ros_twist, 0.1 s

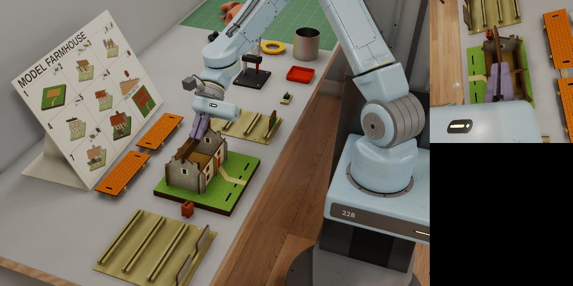R 281 -407 120, 79 -1 -61, 0 -100 1, 3. Base. Camera 1222 25 838, -75 -31 -58, -38 93 0

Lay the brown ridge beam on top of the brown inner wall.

twist: {linear: {x: 0.001, y: 0.001, z: -0.034}, angular: {x: 0.00, y: 0.00, z: 0.00}}
gripper: {position: 0.000}
cmd_vel: {linear: {x: 0.000, y: 0.000}, angular: {z: 0.00}}
